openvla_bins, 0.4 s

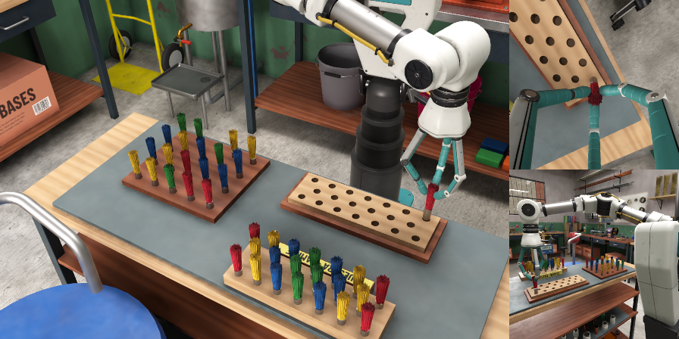R 338 38 1020, 7 77 63, 100 -3 -8, 14, tips 0 -12 198, 12 7 199, -12 7 199. Base. Camera 1659, -6 -77 -63

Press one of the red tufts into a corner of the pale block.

129 139 137 128 128 128 20 128 128 128 128 128 128 128 128 128 128 128 128
